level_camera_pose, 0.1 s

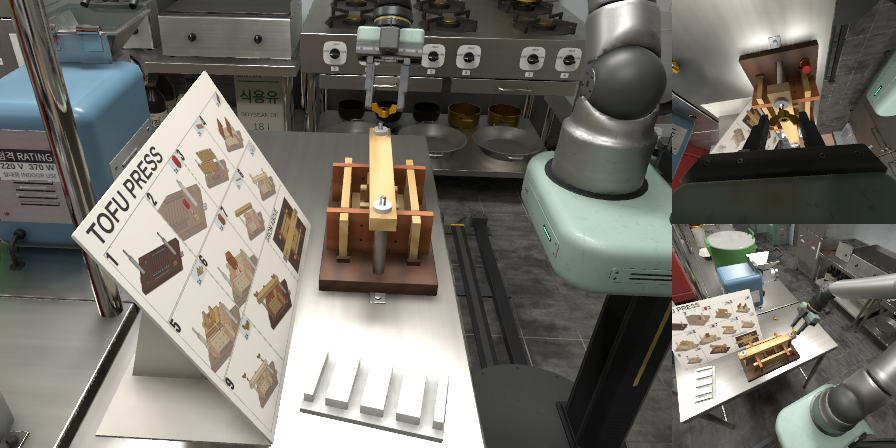R 87 344 901, -8 84 -54, 99 0 -16, 42. Camera 522, 1 55 84, 100 -1 0
R522586475492584446599500484042

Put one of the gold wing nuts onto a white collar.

R521586473491581443599500484032
